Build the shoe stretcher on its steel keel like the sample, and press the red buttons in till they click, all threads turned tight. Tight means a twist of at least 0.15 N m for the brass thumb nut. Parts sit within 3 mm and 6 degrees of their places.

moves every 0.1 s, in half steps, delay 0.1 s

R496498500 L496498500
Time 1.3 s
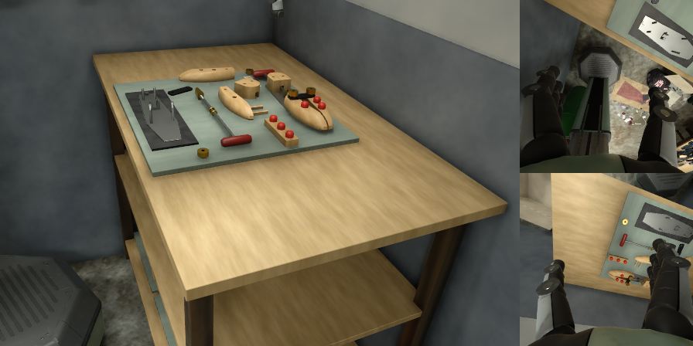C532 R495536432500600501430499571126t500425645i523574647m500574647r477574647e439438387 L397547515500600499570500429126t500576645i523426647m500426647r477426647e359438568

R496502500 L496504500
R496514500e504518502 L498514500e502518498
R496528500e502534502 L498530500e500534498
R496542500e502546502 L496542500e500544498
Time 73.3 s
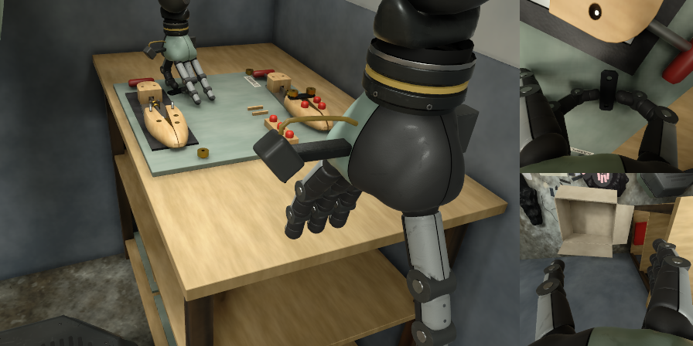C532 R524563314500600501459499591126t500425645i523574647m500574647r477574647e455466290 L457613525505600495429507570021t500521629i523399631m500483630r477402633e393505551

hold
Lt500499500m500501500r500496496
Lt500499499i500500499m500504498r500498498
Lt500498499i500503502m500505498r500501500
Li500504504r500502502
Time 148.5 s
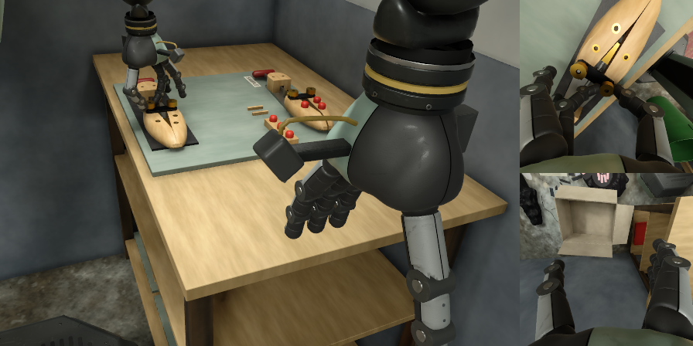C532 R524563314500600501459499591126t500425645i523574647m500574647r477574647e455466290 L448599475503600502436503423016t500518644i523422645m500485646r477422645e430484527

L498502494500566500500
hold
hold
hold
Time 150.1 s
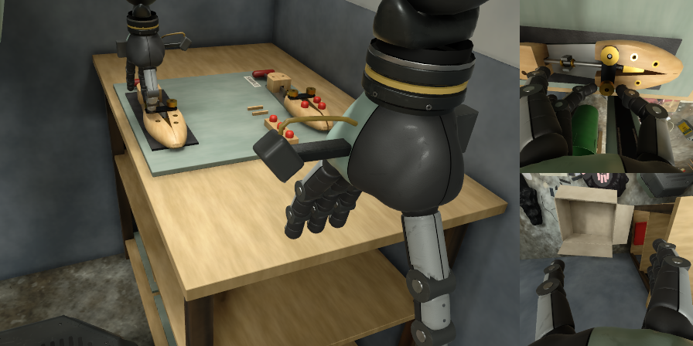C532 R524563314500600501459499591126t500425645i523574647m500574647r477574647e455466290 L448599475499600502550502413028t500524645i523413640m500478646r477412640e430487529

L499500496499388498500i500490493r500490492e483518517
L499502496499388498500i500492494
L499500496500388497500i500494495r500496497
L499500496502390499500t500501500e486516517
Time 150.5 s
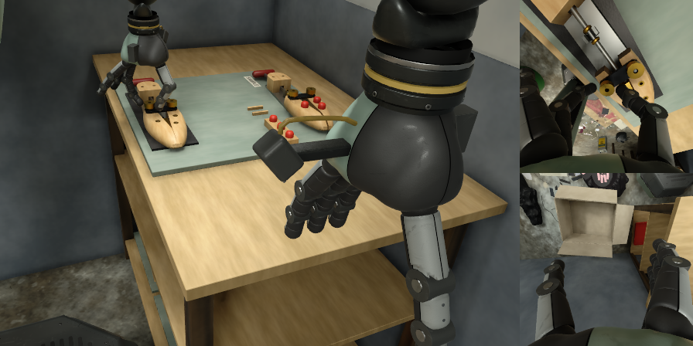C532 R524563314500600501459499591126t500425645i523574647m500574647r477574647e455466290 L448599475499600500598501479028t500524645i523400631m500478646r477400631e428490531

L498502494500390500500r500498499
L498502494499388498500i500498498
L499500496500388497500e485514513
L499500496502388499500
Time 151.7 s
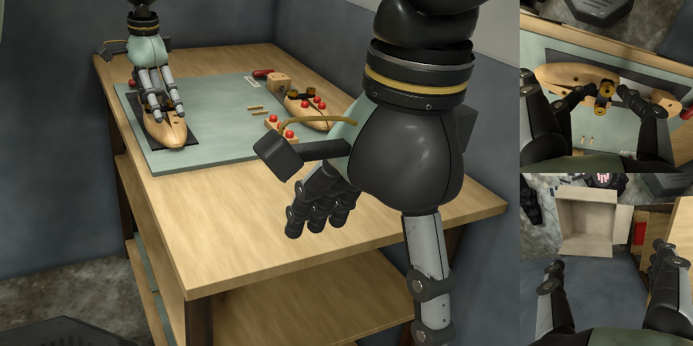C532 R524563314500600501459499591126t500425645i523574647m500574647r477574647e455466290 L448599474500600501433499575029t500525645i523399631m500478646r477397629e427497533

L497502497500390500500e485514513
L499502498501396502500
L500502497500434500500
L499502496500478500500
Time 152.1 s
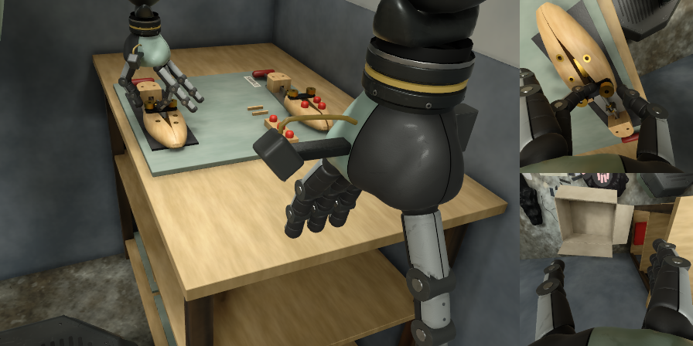C532 R524563314500600501459499591126t500425645i523574647m500574647r477574647e455466290 L448600475498600500400498508029t500525645i523399631m500478646r477397629e427499534

L498500494500496500500
hold
hold
L499500496500506500500t500499500i500498498m500501500
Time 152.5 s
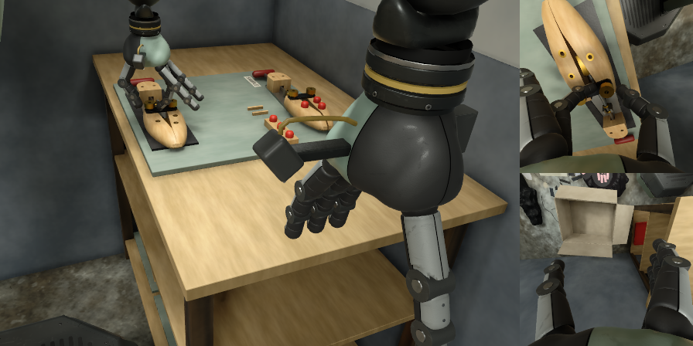C532 R524563314500600501459499591126t500425645i523574647m500574647r477574647e455466290 L448600474498600500400498503029t500525645i523399631m500478646r477397629e426500534

L499500496500512500500t500495500m500504500
L499500496500514500500
L497502497500516500500t500495500m500504500
L497502497500520500500t500495500m500504500
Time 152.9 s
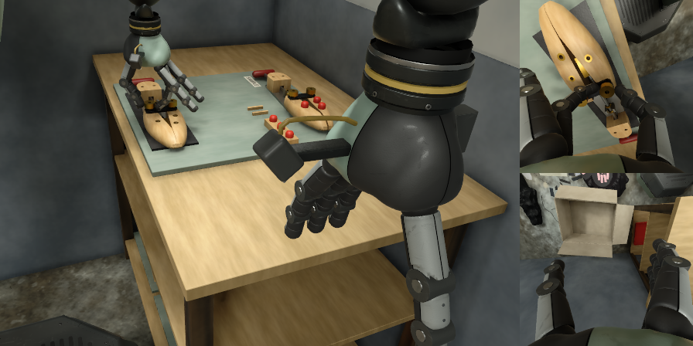C532 R524563314500600501459499591126t500425645i523574647m500574647r477574647e455466290 L448600474498600500401498511022t500521645i523400632m500481646r477397629e426500534

L499500496503528500500t500501500m500504500
L499500496503546500500t500501500m500501500e495494504
L499500496500568500500t500495499i500498498m500506498r500501501
L498500494500592500500t500489496i500501501m500513495r500504503
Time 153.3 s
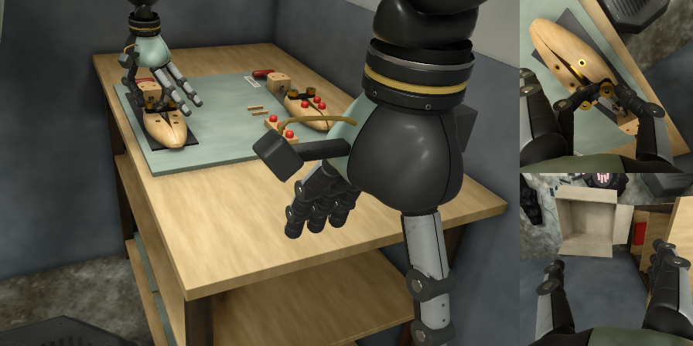C532 R524563314500600501459499591126t500425645i523574647m500574647r477574647e455466290 L448600475499600501408498539020t500521645i523400632m500483647r477397629e427499533

L498500494501608502500t500485494i500504504m500518492r500507506e495492504
L498500494501616502500t500486495i500506505r500506505
L498500494500618500500i500507505m500518493r500506505
L498500494500616500500i500506504m500517493r500506505e488492508
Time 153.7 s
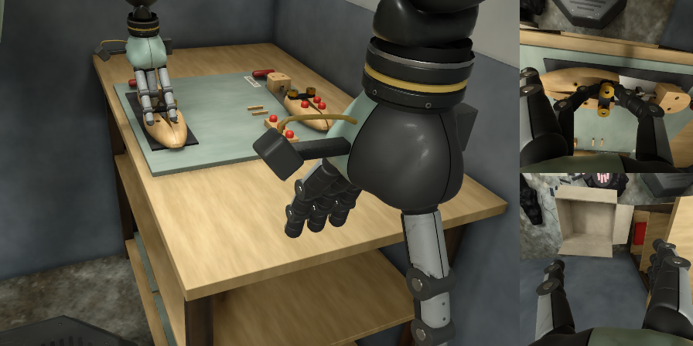C532 R524563314500600501459500591126t500425645i523574647m500574647r477574647e455466290 L448600474500600502465498594017t500519645i523405636m500485646r477404635e428497532

L499500496501616502500i500505503r500507505
L498500494501620502500t500486495i500506504
L498500494500620500500i500506504e485494510
L499500496500616500500i500505503r500503502
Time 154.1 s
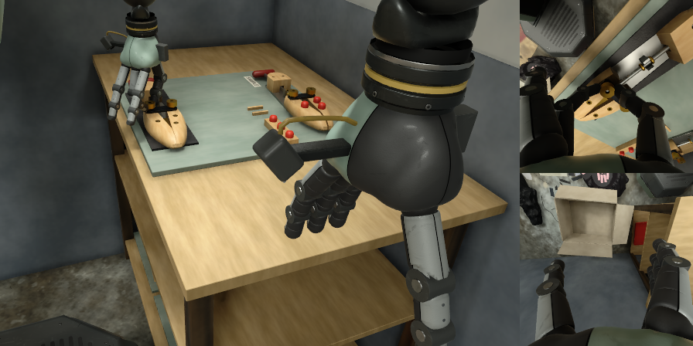C532 R524563314500600501459499591126t500425645i523574647m500574647r477574647e455466290 L447600475501600502550498586016t500519645i523412641m500485646r477410640e428494532

L498500494500616500500
L498500494501616502500e485496513
L498500494501618502500
L498500494501620502500i500501500e485494513
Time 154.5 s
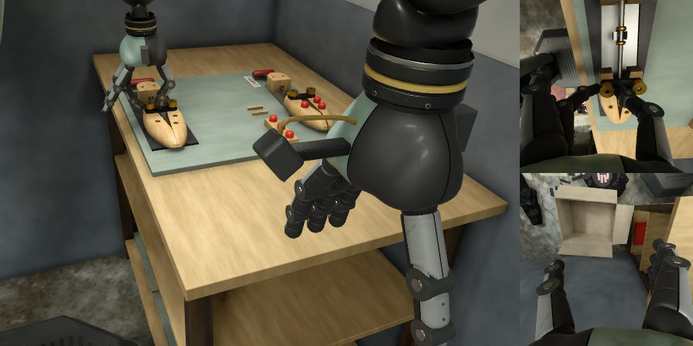C532 R524563314500600501459500591126t500425645i523574647m500574647r477574647e455466290 L448600475502600501598498518016t500519645i523417643m500485646r477413641e427492532

L498500494498620501500
L496500495498618501500i500502501e482494513
L496500495500618500500t500487495i500503501
L498500494501616502500
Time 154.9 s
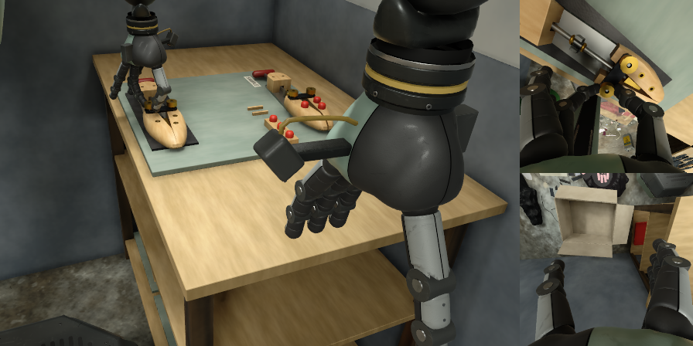C532 R525563314500600501459500591126t500425645i523574647m500574647r477574647e455466290 L448600475502600498576498435016t500519645i523418644m500485646r477413641e427490532

L496500495501618502500e491492505
L496500495500618500500i500502501
L496500495501616502500
L497500497501618502500e494492502
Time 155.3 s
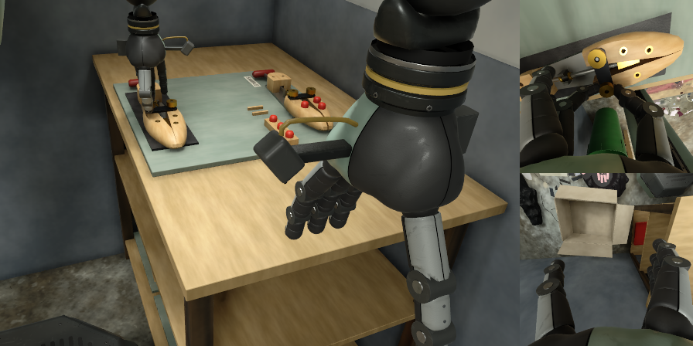C532 R525563314500600501459499591126t500425645i523574647m500574647r477574647e455466290 L448600475501600498498498400016t500518645i523421645m500484646r477413641e427487531

L497500497500618503500
L497500497500616503500
L497500497501612502500e499490498
L497500497500568500500
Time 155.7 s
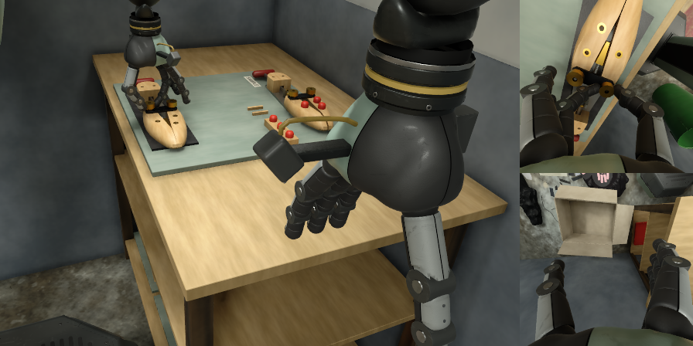C532 R524563314500600501459499591126t500425645i523574647m500574647r477574647e454466290 L448600475499600499422498437016t500518645i523422645m500484646r477413641e428485529

hold
hold
hold
L497500497501494502500t500493498m500509497
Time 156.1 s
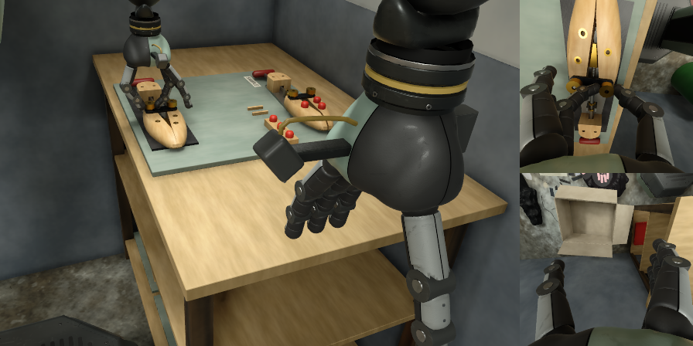C532 R524563314500600501459499591126t500425645i523574647m500574647r477574647e455466290 L448600474499600499411498455016t500518645i523422645m500484646r477413641e429483528

L497500497501484502500t500499500m500501500
L496498498500460500500t500501500m500499500
L496496498502436499500
L497498497502414499500t500501500m500500499
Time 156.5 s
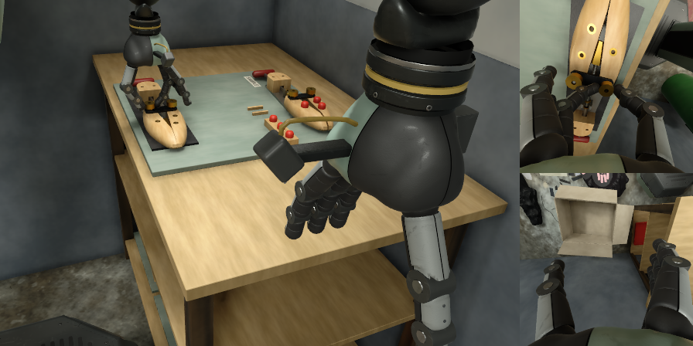C532 R524563314500600501459499591126t500425645i523574647m500574647r477574647e455466290 L448599475499600499422498437020t500519645i523422645m500482647r477413641e428484529

L499500496500396500500t500501500m500499500e484516519
L499500496499390498500t500504500m500497500
L499500496500386497500t500505500m500497500
L496500495500386500500t500503499i500497499r500498499e484518519
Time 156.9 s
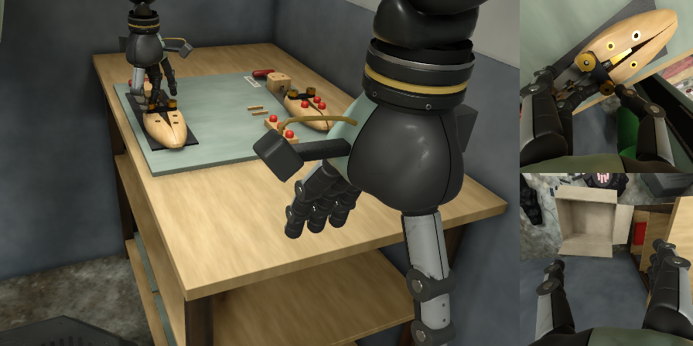C532 R524563314500600501459499591126t500425645i523574647m500574647r477574647e455466290 L448599475500600498488498401024t500522645i523422645m500480646r477413641e427486531

L496502495500388500500i500487493m500498500r500492494
L499500496500390500500i500483490r500493495
L499500496500388500500i500483489r500489491e488514513
L498500494502388499500i500488491r500489491
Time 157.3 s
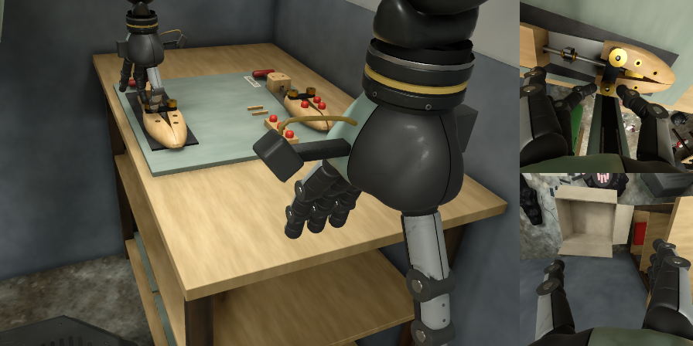C532 R524563314500600501459499591126t500425645i523574647m500574647r477574647e455466290 L448599475501600498566498425028t500524644i523408638m500478646r477409638e426489532

L498500494502390499500i500493494
L498502494500388500500i500497497
L500502494499390498500i500497498r500494494e489512512
L500500494500388500500r500496496
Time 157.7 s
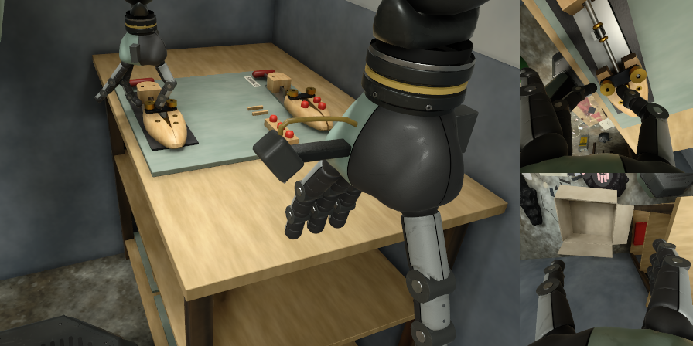C532 R524563314500600501459499591126t500425645i523574647m500574647r477574647e455466290 L447599475502600500600498499029t500524644i523402633m500478646r477402633e427491532

L500500494500390500500i500496496r500497498
L498500494502388499500
L499500496502390499500r500496496e492512509
L500500494500388500500
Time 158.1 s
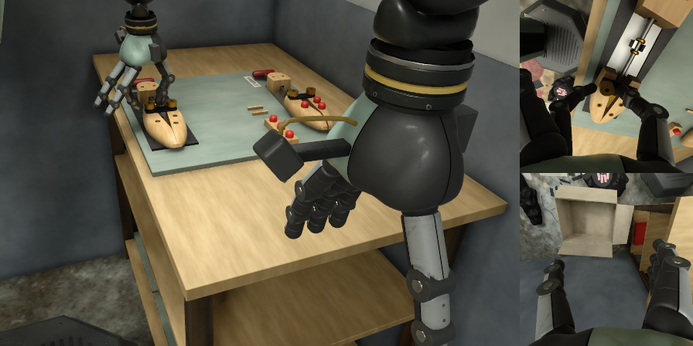C532 R524563314500600501459499591126t500425645i523574647m500574647r477574647e455466290 L448599474501600501568498573029t500524644i523398630m500478646r477400631e428493532

L499502496500388500500
L499502496500388500500e489514512
L502500496499388498500
L499500496499388498500
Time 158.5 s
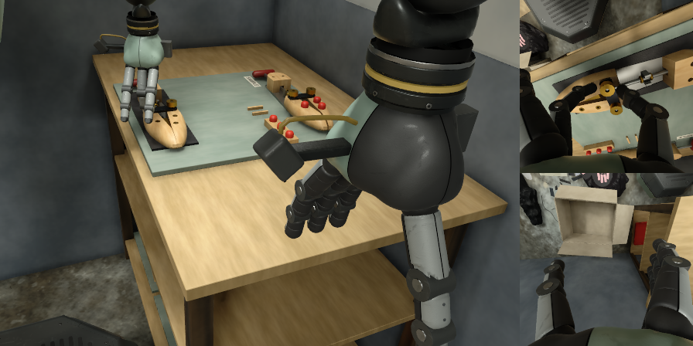C532 R525563314500600501459500591126t500425645i523574647m500574647r477574647e455466290 L448599474500600502491498600029t500524644i523398629m500478646r477397629e428495532

L497502497500388500500e485516513
L500502497500388500500
L499502496502390499500
L499502496502388499500e485516516
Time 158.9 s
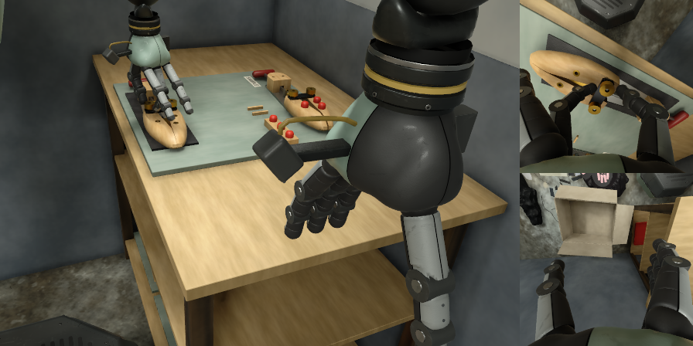C532 R524563314500600501459499591126t500425645i523574647m500574647r477574647e455466290 L448599475499600501420499560029t500524644i523398629m500478646r477397629e427497533

L497502497500396500500
L499502496500434500500
L499502496500476500500
L499500496
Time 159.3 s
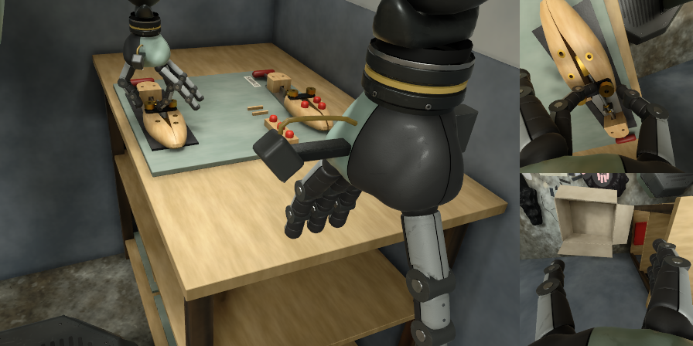C532 R524563314500600501459499591126t500425645i523574647m500574647r477574647e455466290 L448600475498600500400498504028t500524644i523398629m500478646r477397629e426500534

Lt500500501
hold
L499500496500502500500m500501500
L499500496500506500500t500496500m500504500
L499502496500512500500t500495500
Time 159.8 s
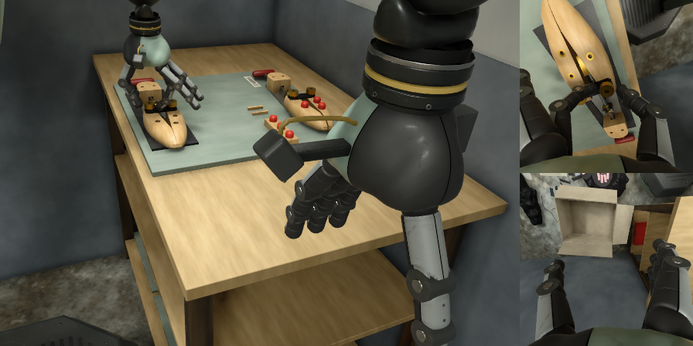C532 R524563314500600501459499591126t500425645i523574647m500574647r477574647e455466290 L448600475498600500400498504029t500524645i523398629m500478646r477397629e426500534

L499502496500514500500t500495500m500504500
L499500496500514500500t500495500m500504500
L499500496500520500500t500499500m500504501
L499500496502530499500m500504500e491498508
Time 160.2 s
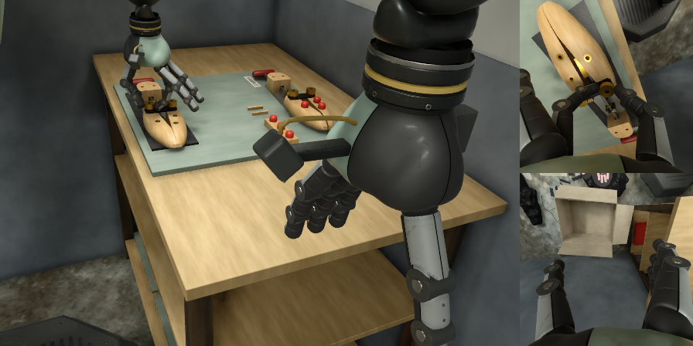C532 R524563314500600501459499591126t500425645i523574647m500574647r477574647e455466290 L448600475498600500401498513020t500520645i523398629m500483646r477397629e426500534

L499500496502548499500t500495498i500500501m500504498r500501501
L498502494501570502500t500490496i500504503m500511495r500504503
L496502495501594502500t500485494i500506505m500517492r500506505e494490505
L498500494500608500500t500486495i500506505m500518493r500506505
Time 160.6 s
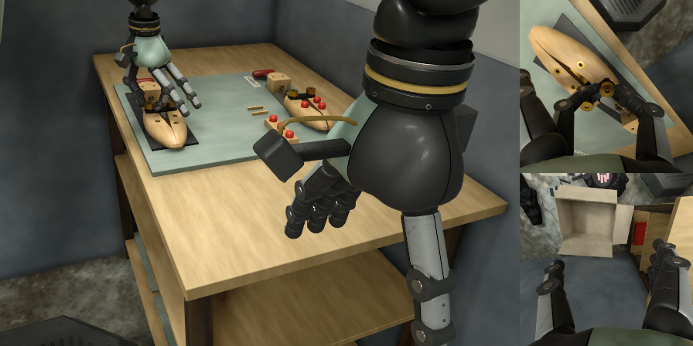C532 R524563314500600501459499591126t500425645i523574647m500574647r477574647e455466290 L448600474499600501412498548017t500519645i523399630m500484646r477399630e427499533

L498500494500616500500i500506505r500506505
L498500494501616502500i500506505r500506505
L498500494501618502500i500507505r500507504e493490504
L498500494501618502500i500507504r500507504
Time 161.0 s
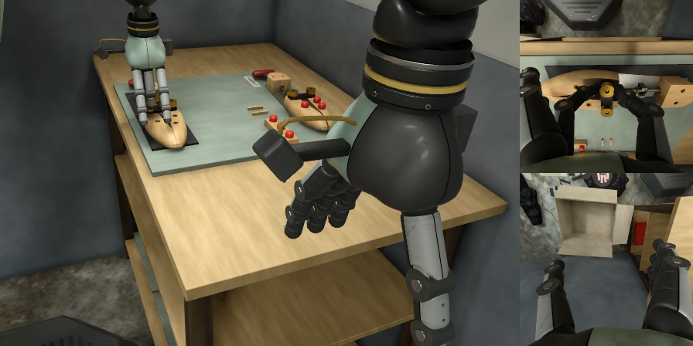C532 R524563314500600501459499591126t500425645i523574647m500574647r477574647e455466290 L448600474500600501477499597016t500519645i523406636m500485646r477406636e428496532

L496498495500618500500i500507504r500507504
L497498497500618500500i500507504r500507504e483494511
L497500497500616500500i500507504r500506503
L499500496501616502500i500507503m500517492r500506503
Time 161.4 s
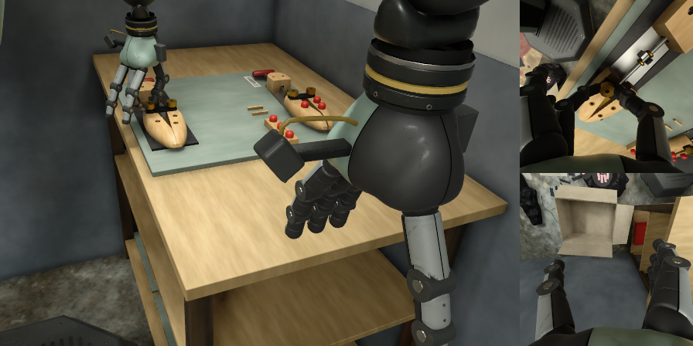C532 R525563314500600501459500591126t500425645i523574647m500574647r477574647e455466290 L448600475501600501561498579016t500519645i523414641m500485646r477414641e428493532

L497500497501618502500r500505503e485494510
L497500497500620500500
L498500494500618500500i500501501r500503502
L497500497501616502500e486494512
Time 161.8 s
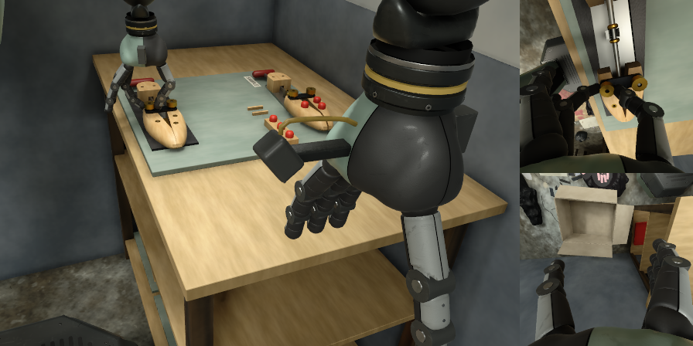C532 R524563314500600501459499591126t500425645i523574647m500574647r477574647e455466290 L448600475502600500600498503016t500519645i523421644m500485646r477421644e427491532

L497500497501618502500
L499500496500616500500e487492509
L499500496500618500500
L497500497501618502500
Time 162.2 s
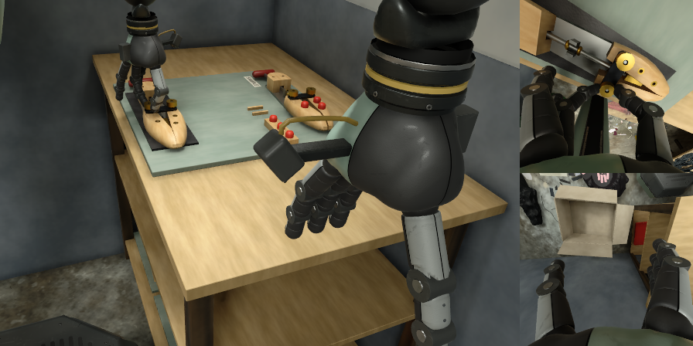C532 R525563314500600501459499591126t500425645i523574647m500574647r477574647e455466290 L448600475501600499566498425016t500519645i523422645m500485646r477422645e427489532

L497498497501618502500e493492504
L497500497501618502500
L499500496500618500500
L499498496500618500500e494490500
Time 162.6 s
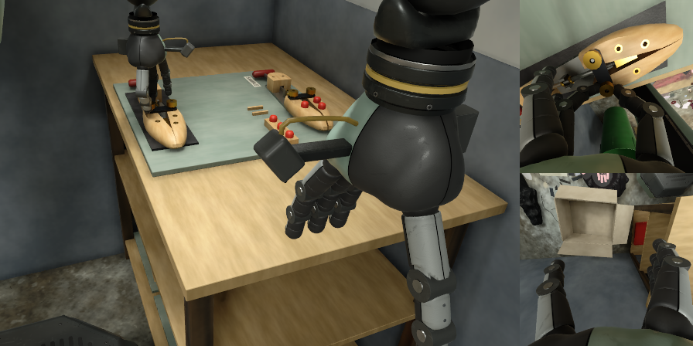C532 R525563314500600501459499591126t500425645i523574647m500574647r477574647e455466290 L448600475500600498485498401016t500518645i523422645m500485646r477422646e428486530

L497500497501616502500
L497500497501606502500
L499500496501566502500
hold
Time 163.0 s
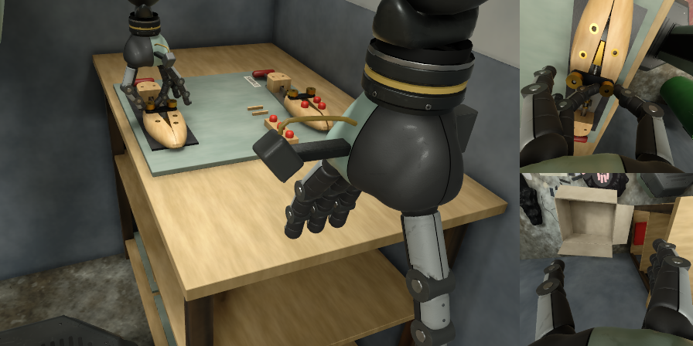C532 R524563314500600501459499591126t500425645i523574647m500574647r477574647e455466290 L448600475499600499415499447016t500518645i523422645m500484646r477422646e429483528

hold
L497500497t500488496m500517493
L497500497500494500500t500494498m500508497
L497498497500486500500t500501500m500501500
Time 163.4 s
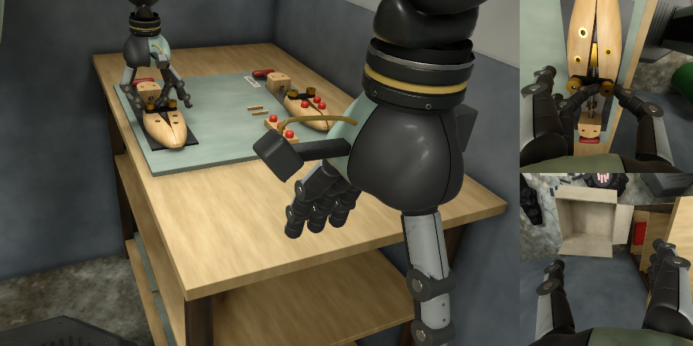C532 R524563314500600501459499591126t500425645i523574647m500574647r477574647e455466290 L448600475499600499411499454016t500518645i523422645m500484646r477422646e429483528

L497498497500462500500m500499500
L497496497500436500500t500501500e483508520
L497498497500412500500t500501500m500500499
L499500496500396500500t500502500m500499500e483514520
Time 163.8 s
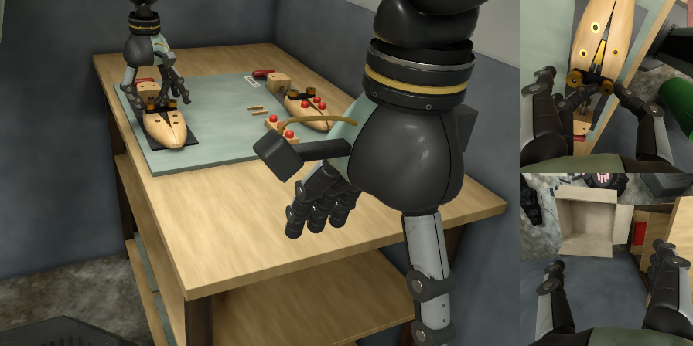C532 R524563314500600501459499591126t500425645i523574647m500574647r477574647e455466290 L448599475499600499427498432020t500520645i523422645m500482647r477422646e428484529

L499500496499390498500t500504500m500497500
L499500496500386497500t500504500
L497500497502388499500i500491495m500497500r500491495
L496500495500390500500t500501500i500486492r500486492e489514512
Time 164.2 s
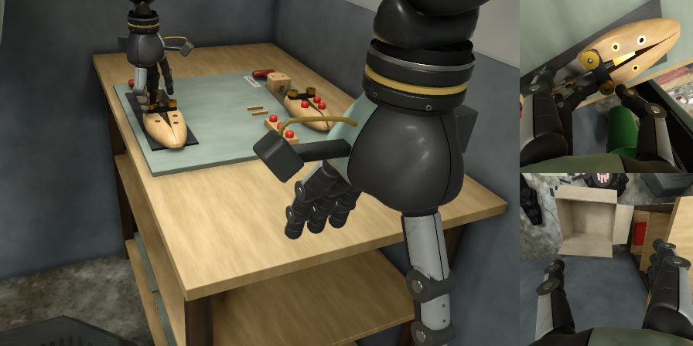C532 R524563314500600501459499591126t500425645i523574647m500574647r477574647e455466290 L448599475500600498499498400026t500523645i523422645m500480646r477422646e426487531

L498500494500390500500i500486492r500483490
L498500494500386500500i500487491m500499500r500487491
L498502494500388500500i500489492r500489492
L498502494502390499500i500492493r500492494e492514512
